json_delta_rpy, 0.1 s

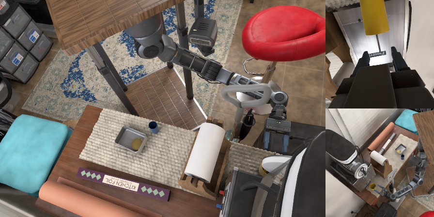R 885 274 161, 76 -65 -9, 65 76 -1, 61. Camera 980 -122 1129, -47 5 -88, 43 89 -17

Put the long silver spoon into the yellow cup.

{"arm": {"position": {"x": -11.6, "y": 9.9, "z": 4.0}, "grip": 0.67}}
